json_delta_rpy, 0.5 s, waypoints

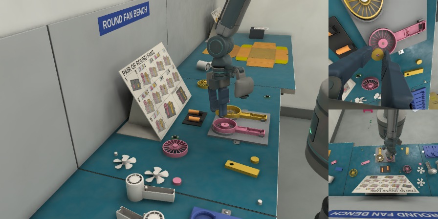R 473 54 87, -11 8 -99, -85 50 13, 28. Base. Camera 203 977 594, 43 -77 -46, -88 -47 -3

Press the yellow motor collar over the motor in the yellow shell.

{"arm": {"position": {"x": -7.1, "y": -116.3, "z": -20.0}, "rotation": {"roll": -0.4, "pitch": 0.5, "yaw": -1.2}, "grip": 0.21}, "base": {"forward": 0.0, "left": 0.2, "turn_left": 0.0}}
